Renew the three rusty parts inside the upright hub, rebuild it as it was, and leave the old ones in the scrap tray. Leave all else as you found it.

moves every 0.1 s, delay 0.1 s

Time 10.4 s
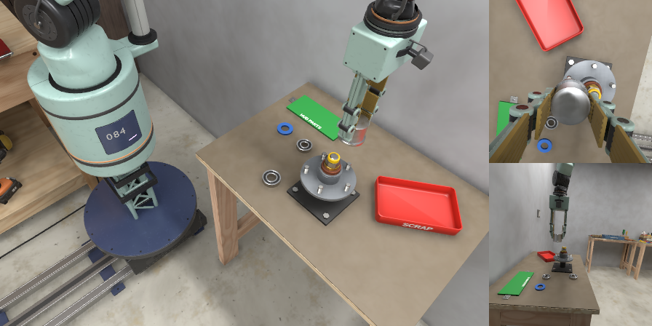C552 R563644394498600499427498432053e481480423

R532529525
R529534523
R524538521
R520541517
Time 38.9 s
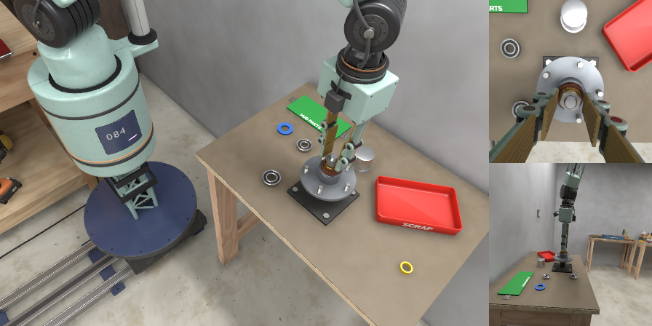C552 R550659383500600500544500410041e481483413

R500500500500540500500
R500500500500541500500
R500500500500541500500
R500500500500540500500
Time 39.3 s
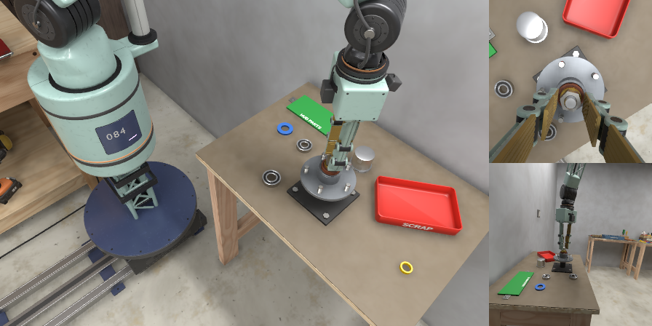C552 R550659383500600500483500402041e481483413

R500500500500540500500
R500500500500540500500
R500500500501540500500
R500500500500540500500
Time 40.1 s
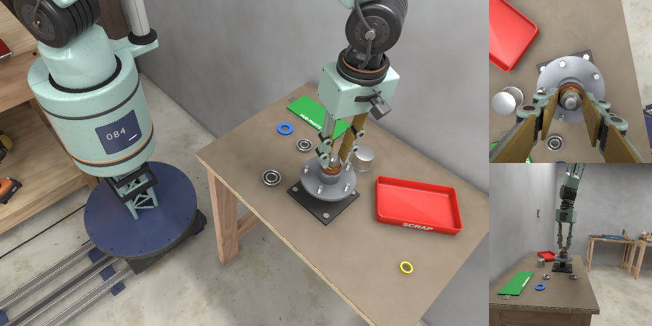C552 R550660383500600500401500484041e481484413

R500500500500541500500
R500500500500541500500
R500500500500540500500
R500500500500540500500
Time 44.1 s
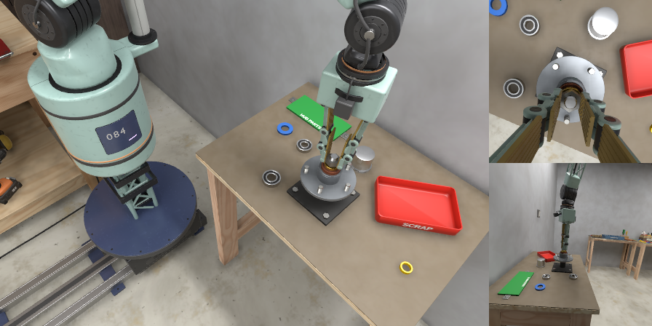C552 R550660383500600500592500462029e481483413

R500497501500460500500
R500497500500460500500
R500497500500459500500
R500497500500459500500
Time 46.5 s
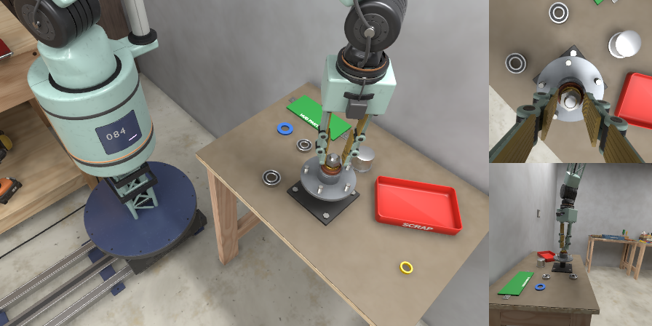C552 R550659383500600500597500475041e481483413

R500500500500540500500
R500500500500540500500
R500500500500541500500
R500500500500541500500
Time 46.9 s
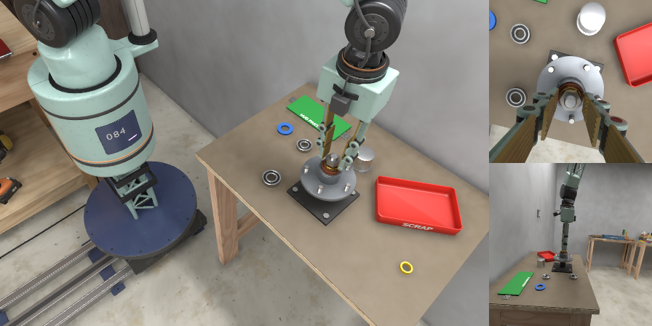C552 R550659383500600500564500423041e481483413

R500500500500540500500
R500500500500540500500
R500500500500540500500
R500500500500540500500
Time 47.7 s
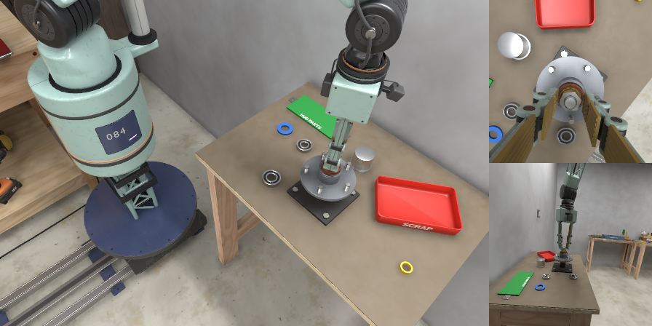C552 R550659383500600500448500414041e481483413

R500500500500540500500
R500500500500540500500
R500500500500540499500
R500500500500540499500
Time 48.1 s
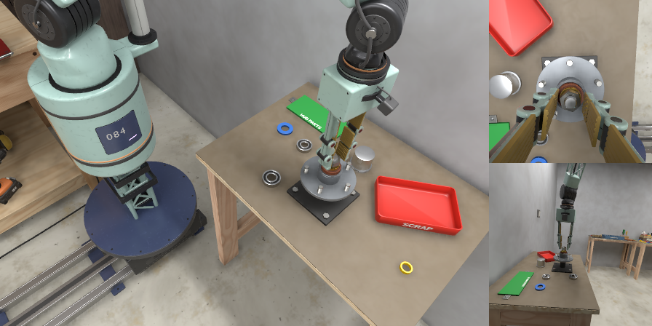C552 R550659383500600500408500460041e481483413

R500500500500540500500
R500500500500541500500
R500501500500540500500
R500500501500540500500
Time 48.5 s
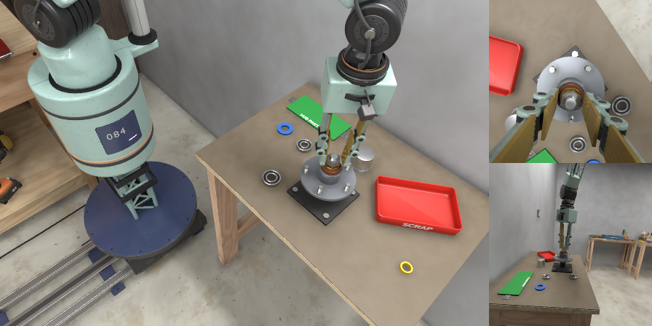C552 R550659383500600500402500521041e481483413

R500500500500540500500
R500500500500540500500
R500500500500540500500
R500501500500540500500
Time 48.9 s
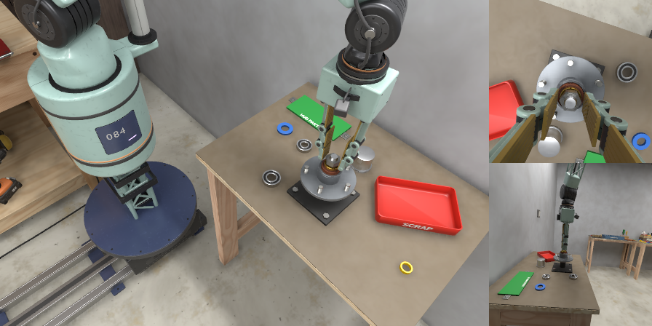C552 R550659383500600500433500574041e481484413

R500500500500536500460
R500500500500521500500
R500500500500507500500
hold
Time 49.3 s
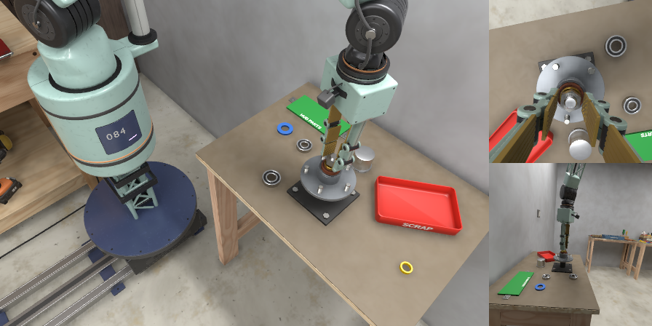C552 R550659383500600500462500593030e481484413

hold
hold
R500500500500496500500
R500500500500481500500
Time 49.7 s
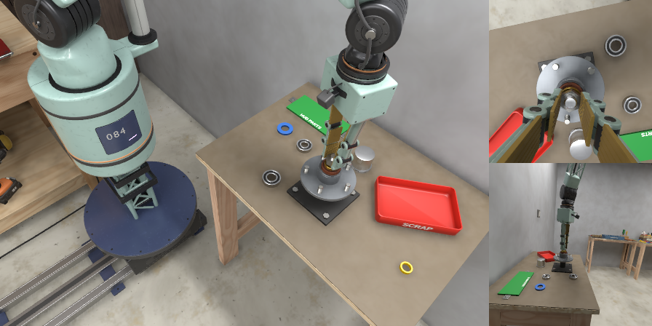C552 R550659383500600500460500592029e481484413

R500500500500466500500
R500500500500460500500
R500500500500460500500
R500500500500460500500
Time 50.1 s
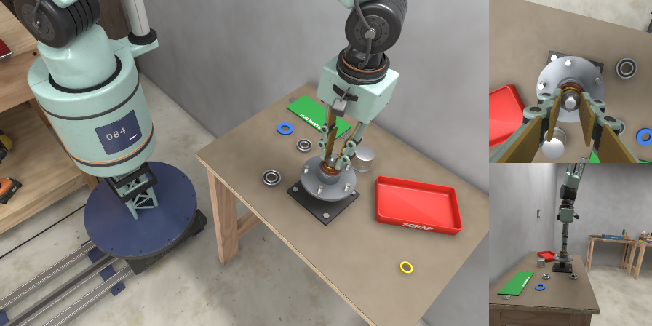C552 R550659383500600500417500556029e481483413

R500499500500460500500
R500499500500460500500
R500499500500460500500
R500499500500459500500
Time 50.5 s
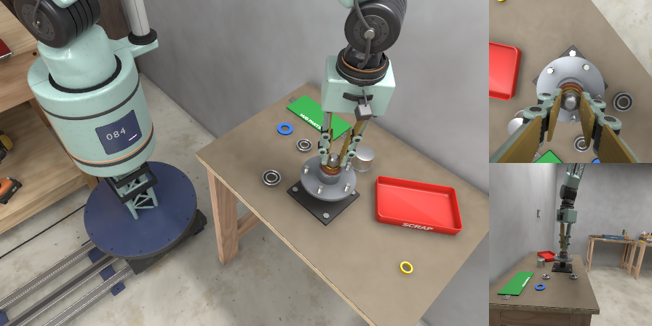C552 R550659383500600500400500498029e481483413

R500499500500460500500
R500499500500460500500
R500499500500460500500
R500499500500460500500
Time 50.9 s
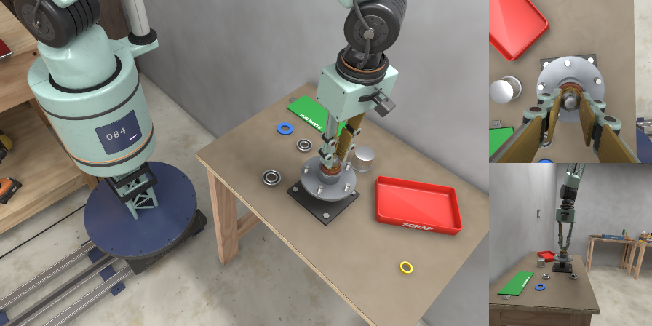C552 R550659383500600500420500440029e481483413

R500499500500459500500
R500498500500459500500
R500498500500460500500
R500498500500460500500
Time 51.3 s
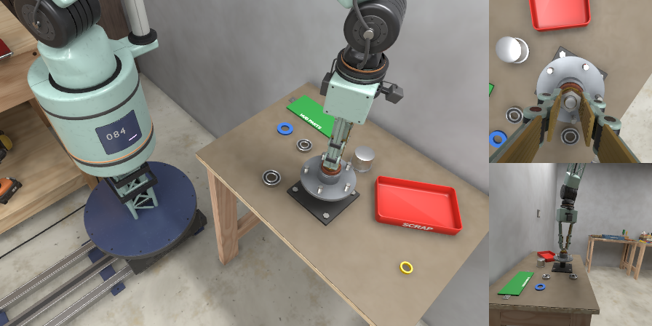C552 R550659383500600500470500405029e481483413

R500498500500460500500
R500498500500460500500
R500498500500460500500
R500498500500459500500
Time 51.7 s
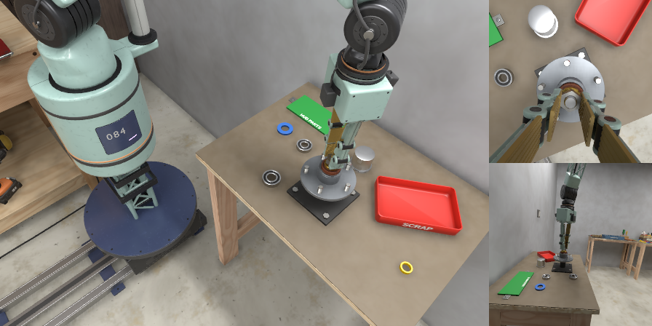C552 R550659383500600500531500405029e481483413

R500498500500459500500
R500497500499460500500
R500497500500460500500
R500497500500460500500
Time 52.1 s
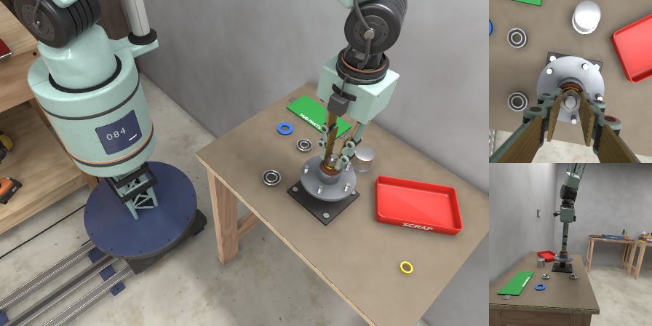C552 R550659383500600501580500440029e481483413

R500497500499460500500
R500497501500460500500
R500497501500459500500
R500497500500459500500
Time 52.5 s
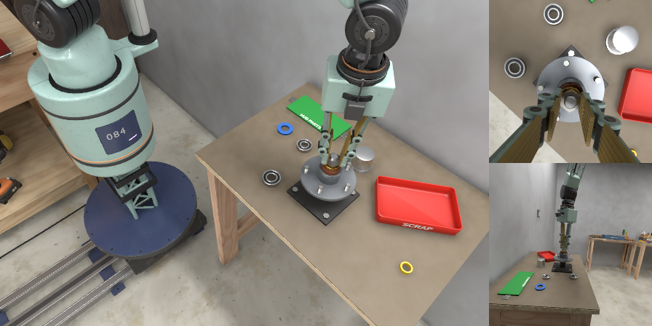C552 R550659383500600500600500498029e481483413

R500497500500460500500
R500497500500460500500
R500496501500460500500
R500496501500460500500
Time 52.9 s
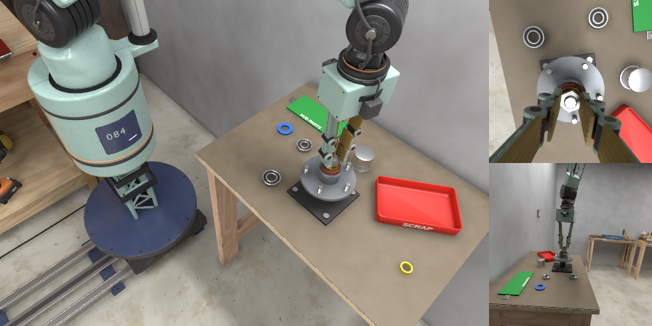C552 R550659383500600500582500557029e481483413

R500496500500466500500
R500496500500482500500
hold
hold
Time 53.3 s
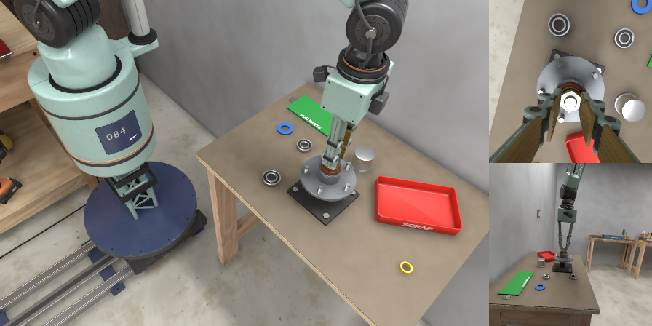C552 R550659383500600500561500579029e481483413

R500496500500500500512
hold
hold
hold
R499501501500501500500
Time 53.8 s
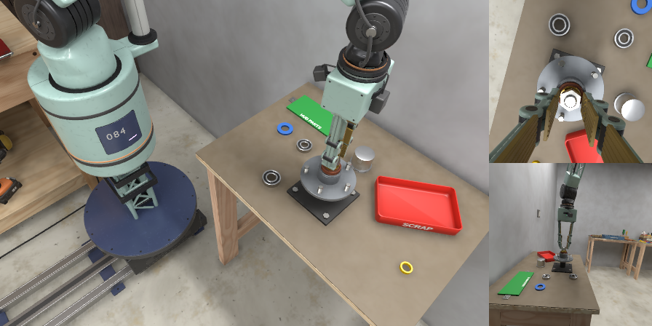C552 R550658383500600500561500580041e480483414

R499502500500514500500
R500501500500531500500
R500501500500539500500
R500500500500540500500
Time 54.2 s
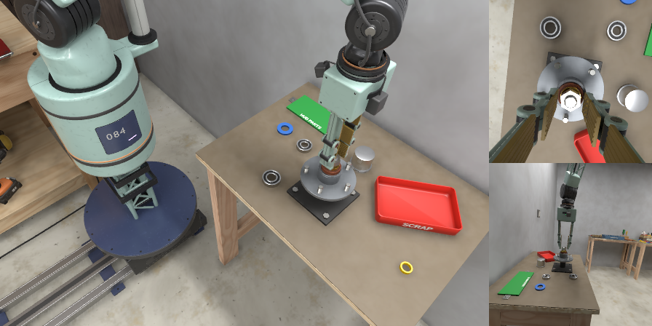C552 R550658383500600500582500557041e481483413

R500500500500540500500
R500500500500540500500
R500501500500540500500
R500500500500540500500
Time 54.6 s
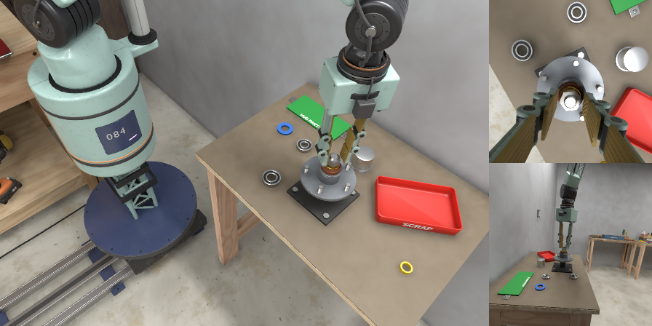C552 R550658383500600500600500500041e481483413

R500500500500541500500
R500500500500541500500
R500500500500540500500
R500501500500540500500
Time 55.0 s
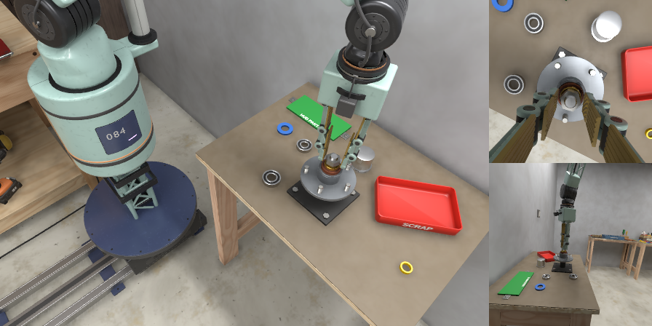C552 R550658383500600500581500441041e481483413

R500500500500540500500
R500500500500540500500
R500500500500540500500
R500500500500540500500
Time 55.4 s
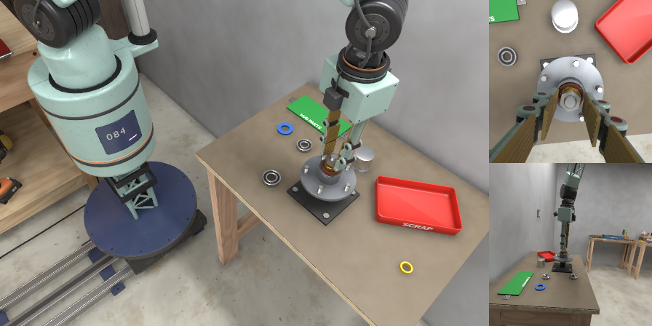C552 R550659383500600500532500405041e481483413

R500500500500540500500
R500500500500540500500
R500501500500540500500
R500501500500540500500
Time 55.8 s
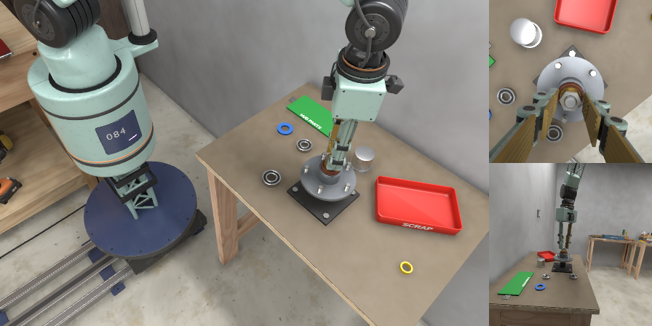C552 R550659383500600500471500404041e481483413

R500500500500540500500
R500500500500541500500
R500500500500541500500
R500500500500540500500
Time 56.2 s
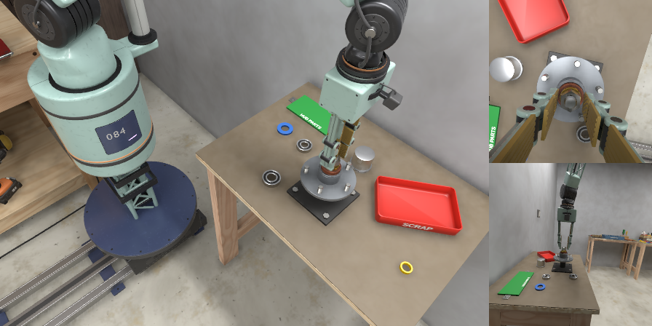C552 R550659383500600500420500439041e481483413

R500500501500540500500
R500500500500540500500
R500501500500540500500
R500500500500540500500
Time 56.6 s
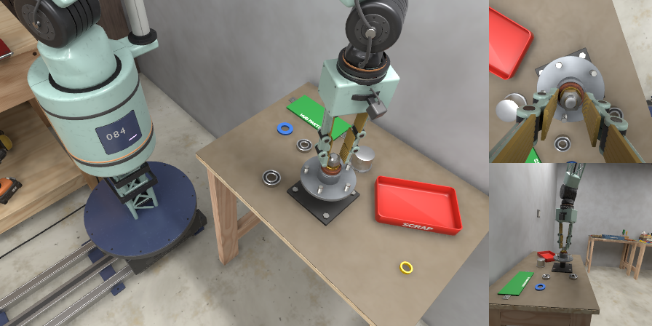C552 R550659383500600500400500496041e481483413

R500500500500540500500
R500500500500540500500
R500500500500540500500
R500501500500540500500
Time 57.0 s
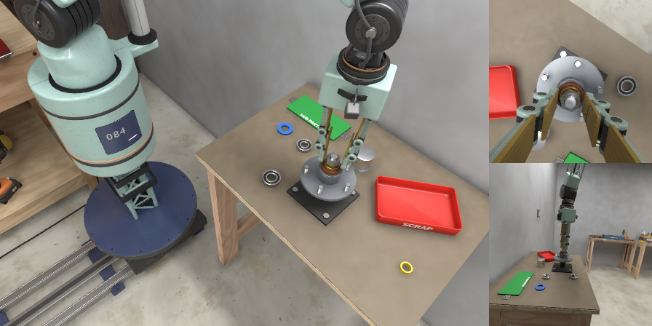C552 R550659383500600500416500555041e481483413

R500500500500541500500
R500500500500538500460
R500500500500523500500
hold
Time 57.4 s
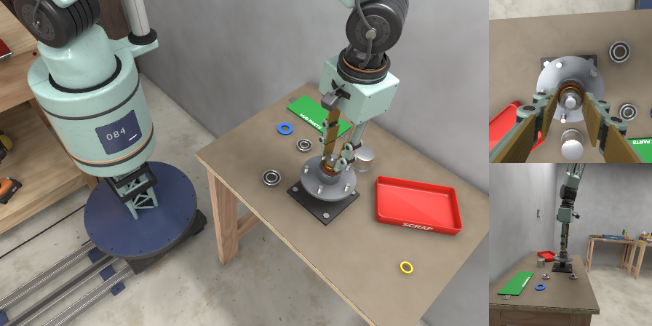C552 R550659383500600500460500592041e481483413

hold
hold
hold
R500500500500497500500
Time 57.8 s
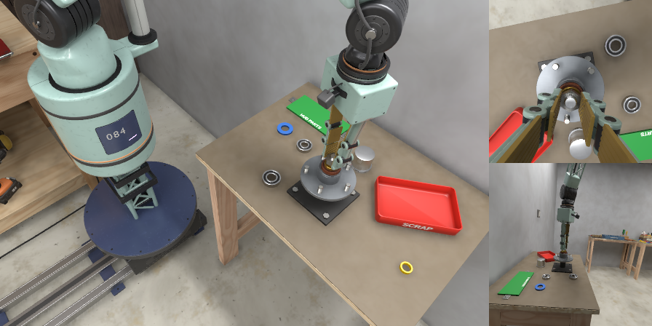C552 R550659383500600500462500592029e481484413

R500500500500483500500
R500500500500468500500
R500499500500461500500
R500499500500461500500
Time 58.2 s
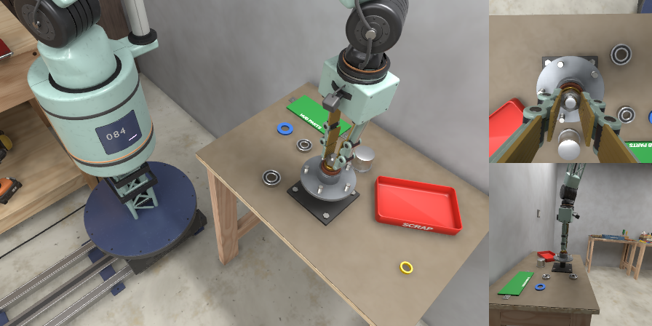C552 R550659383500600500433500575029e481484413

R500499500500461500500
R500499500500460500500
R500499500500460500500
R500499500500460500500
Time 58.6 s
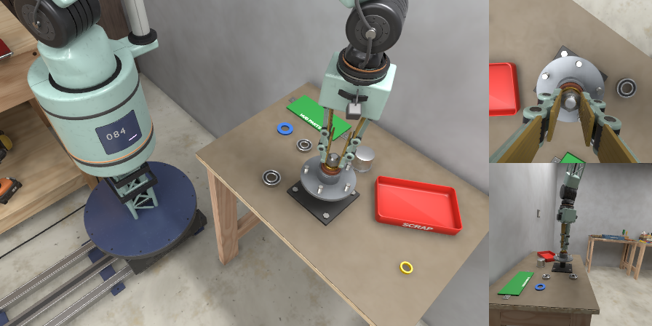C552 R550659383500600500403500523029e481483413

R500499500500460500500
R500499500500460500500
R500498500500460500500
R500498500500461500500
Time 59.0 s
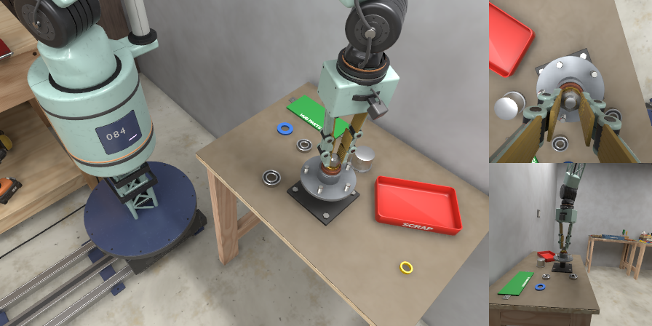C552 R550659383500600500407500463029e481483413

R500498500500461500500
R500498500500460500500
R500498500500460500500
R500498500500460500500
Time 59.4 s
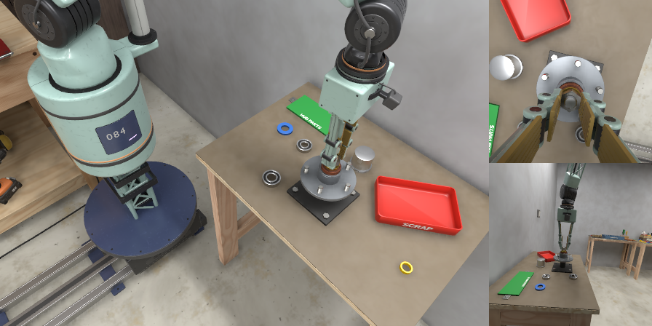C552 R550659383500600500445500416029e481483413

R500498500500461500500
R500498500500461500500
R500498500500460500500
R500497500500460500500
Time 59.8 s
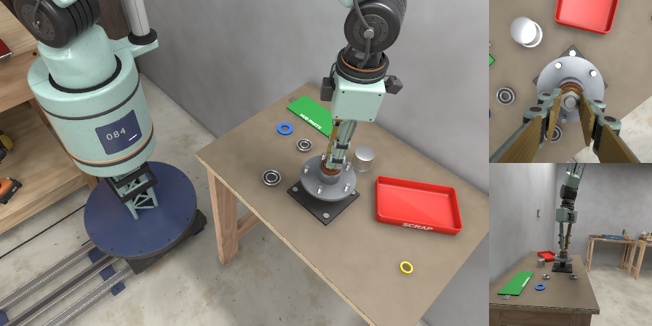C552 R550659383500600500503500400029e481483413

R500497500500460500500
R500497500500460500500
R500497500500460500500
R500497500500460500500
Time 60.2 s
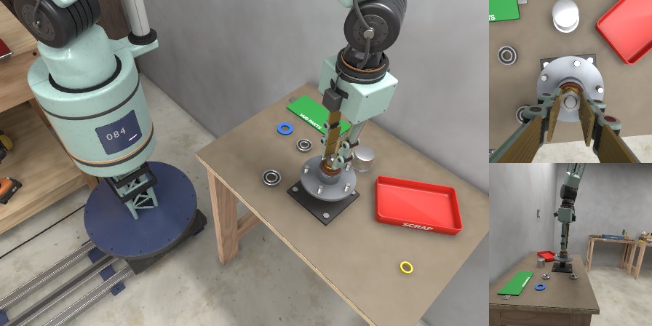C552 R550659383500600500560500420029e481483413

R500497501500461500500
R500497501500461500500
R500497501500460500500
R500496500500460500500
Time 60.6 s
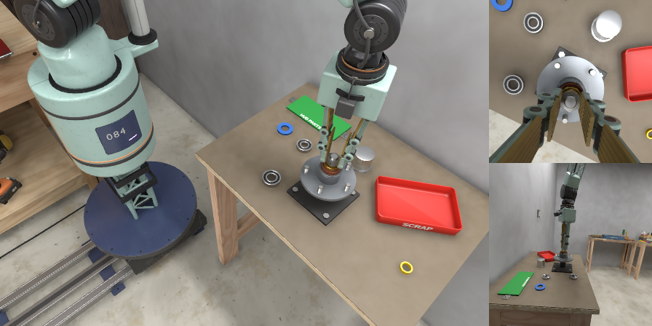C552 R550659383500600500595500468029e481483413

R500496500500460500500
R500496501500460500500
R500496501500462500500
R500496501500474500500
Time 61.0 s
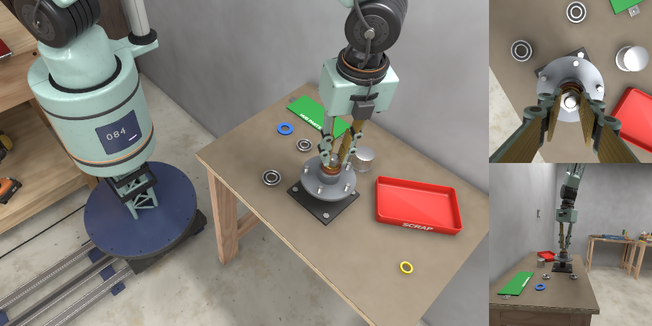C552 R550659383500600500596500529029e481483413

R500499500500490500500
hold
hold
R500485500
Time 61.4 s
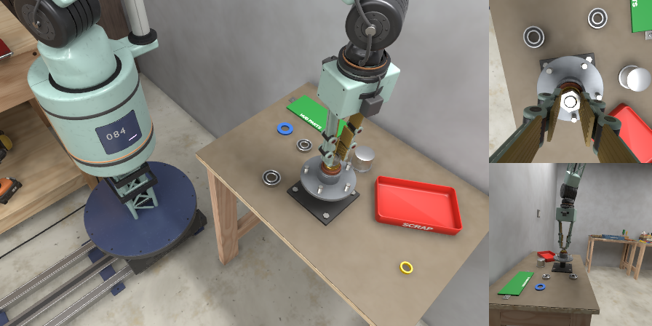C552 R550658383500600500590500544029e480483414

R501471499500501500500
R506469494500507500500
R516479487500513500500
R526493478501515501500
